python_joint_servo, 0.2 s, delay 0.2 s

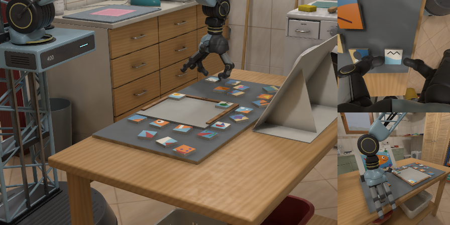R joints -9 53 40 99 -42 47 -102, 599 419 34, -5 0 -100, -99 16 4, 47, tips 0 -36 158, 30 125 157, 0 34 160, -30 122 159. Torso joints 492. Camera 1407 -1544 667, -43 83 -35, 89 45 -3
arm.servo_j([-0.157, 0.923, 0.705, 1.720, -0.738, 0.824, -1.776])
arm.gripper.move(0.047)
arm.move_thumb(0.000, -0.036, 0.158)
arm.move_index(0.030, 0.125, 0.157)
arm.move_middle(0.000, 0.034, 0.160)
arm.move_ring(-0.030, 0.122, 0.159)
torso.move(0.492)

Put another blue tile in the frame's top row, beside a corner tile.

arm.servo_j([-0.160, 0.923, 0.700, 1.723, -0.744, 0.814, -1.770])
arm.move_thumb(0.000, -0.037, 0.158)
arm.move_ring(-0.030, 0.126, 0.156)
